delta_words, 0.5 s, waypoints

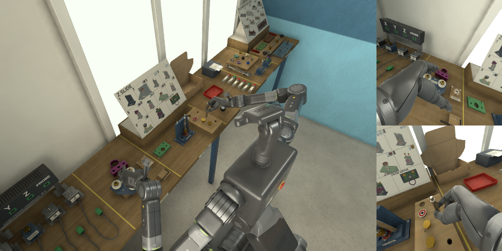R 104 1051 1077, -73 64 -23, -31 0 95, 0, tips 15 36 124, 16 57 126, 6 44 71, -10 40 63, -21 40 56. L -256 931 572, 3 64 76, 100 0 -4, 96, tips 15 12 123, 21 -106 124, 4 -106 125, -13 -107 122, -28 -104 102. Base. Camera 1145, -1 74 67, 100 2 0

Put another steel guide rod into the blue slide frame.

R up 5 tipleft 1t502513496i502488496m500500495r500501495l500501496 L right 0 tipaway 0 B499500500
